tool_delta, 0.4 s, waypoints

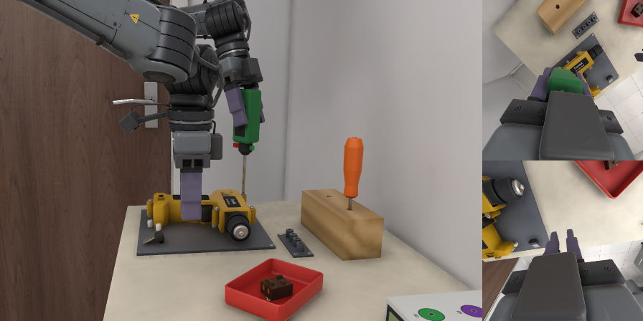R -72 207 663, 0 100 0, 18 0 -98, 18. L 18 95 922, 26 94 -22, -63 -1 -77, 46. Base. Camera 297, 0 19 98, 100 -2 0

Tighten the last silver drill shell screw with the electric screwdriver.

R500500500 L495500506500500502491 B500500500
